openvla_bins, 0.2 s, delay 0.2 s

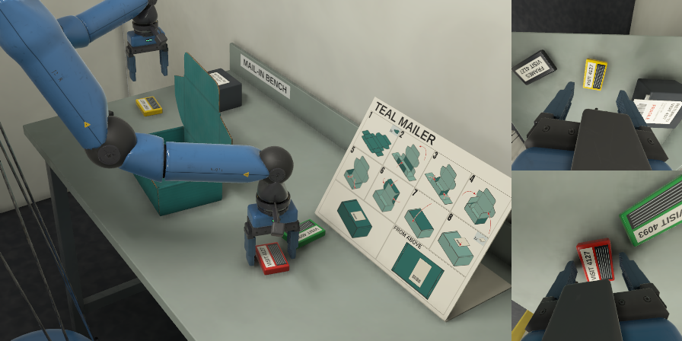R 32 177 1639, -2 84 54, 96 -13 24, 80. L -299 -273 2162, -1 84 54, 91 -21 35, 80. Base. Camera 1055, 1 -84 -54

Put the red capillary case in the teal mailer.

128 128 128 128 128 128 218 128 128 128 128 128 128 218 128 128 128
